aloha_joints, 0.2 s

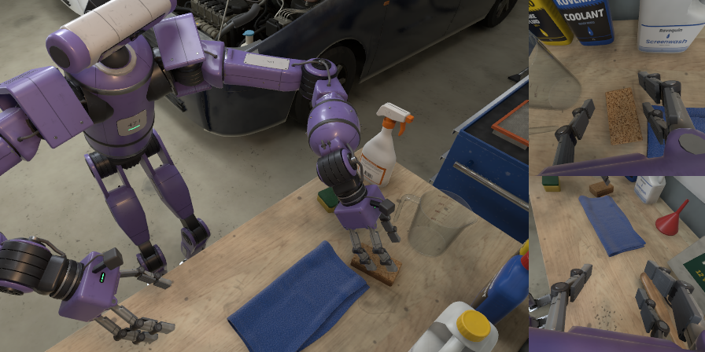R joints 52 84 -15 114 -80 56 -17, 593 -198 154, 40 58 -71, 82 -57 0, 85. L joints 89 70 -59 93 48 -71 -112, 774 290 87, 62 20 -76, 30 -95 0, 82. Torso joints 429. Camera 952 -231 831, -53 44 -72, 63 77 0
[1.549, 1.214, -1.033, 1.622, 0.843, -1.231, -1.956, 0.64, 0.900, 1.473, -0.259, 1.997, -1.389, 0.982, -0.301, 0.66, 0.429]

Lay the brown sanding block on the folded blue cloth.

[1.540, 1.206, -1.036, 1.607, 0.837, -1.210, -1.965, 0.64, 0.903, 1.471, -0.262, 1.996, -1.391, 0.983, -0.300, 0.66, 0.429]
